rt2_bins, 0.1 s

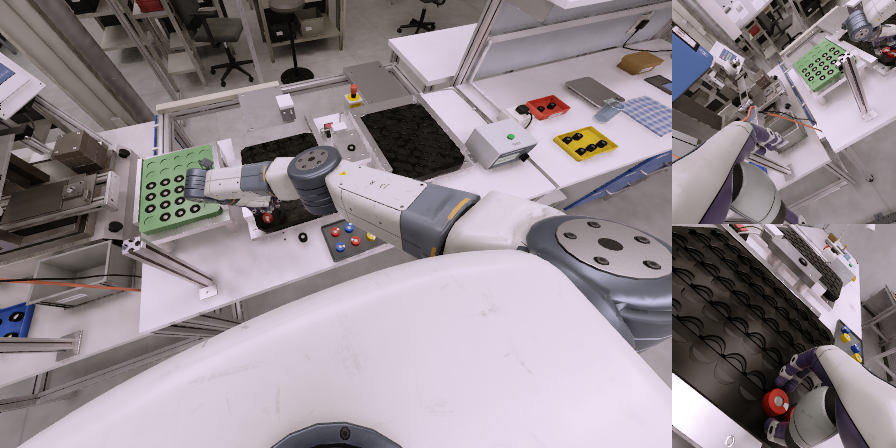R 564 35 913, 1 0 -100, 6 -100 0, 39, tips 15 20 124, 24 73 126, 7 75 125, -10 41 61, -22 40 55. L 163 495 1257, 0 0 -100, -100 0 0, 96, tips 15 12 123, 21 -106 124, 4 -106 125, -13 -107 122, -28 -104 102. Base. Head -23 62. Camera 109 -25 1537, 44 -19 -88, -39 -92 0

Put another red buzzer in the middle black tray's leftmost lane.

0 127 127 134 128 129 126 146 128 129 128 128 128 128 128 128 128 128 128 128 128 128 128 128 128 128 128 128 128 0 128 128 128 128 128 128 128 128 128 128 128 128 128 128 128 128 128 128 128 128
